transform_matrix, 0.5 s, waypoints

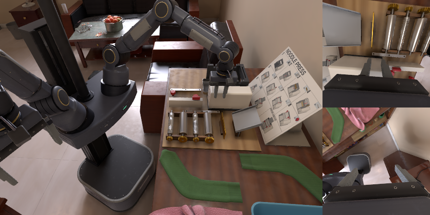R 363 -406 394, 0 0 -100, 0 -100 0, 110. L 595 282 153, -1 0 -100, -90 -43 0, 28. Base. Camera 766 -461 786, -41 59 -69, 85 52 -6
right matrix: 1.000 0.000 -0.001 0.363 0.000 -1.000 0.001 -0.406 -0.001 -0.001 -1.000 0.394; gripper: 0.110
left matrix: 0.434 -0.901 -0.006 0.595 -0.901 -0.434 0.001 0.282 -0.004 0.004 -1.000 0.153; gripper: 0.028
base: 0.000 0.000 0.000

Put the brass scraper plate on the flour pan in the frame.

left matrix: 0.433 -0.901 0.000 0.651 -0.901 -0.433 0.001 0.215 -0.001 0.000 -1.000 0.084
base: 0.000 0.000 -0.001
